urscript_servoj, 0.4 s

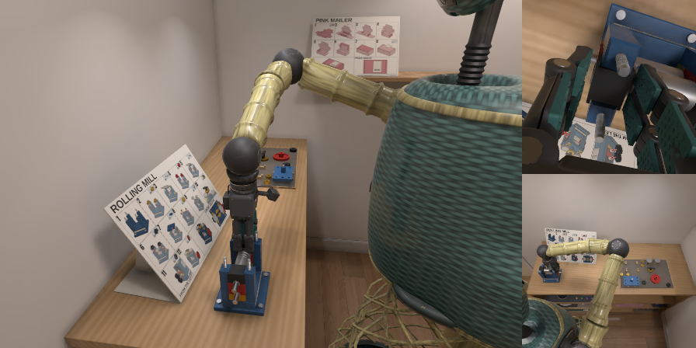R joints 108 -2 78 113 102 72 -95, 433 277 133, 0 0 -100, -44 90 0, 41. Torso joints 656. Base. Camera 43 771 624, 51 -74 -44, -83 -56 -1
servoj([1.8785, -0.0401, 1.3678, 1.9661, 1.7839, 1.2595, -1.6522])
rq_move(162)
set_torso([0.656])
set_base([0.000, 0.000, 0.0000])

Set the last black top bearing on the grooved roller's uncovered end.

servoj([1.8997, -0.0323, 1.3955, 1.9655, 1.8150, 1.2804, -1.6610])
rq_move(161)
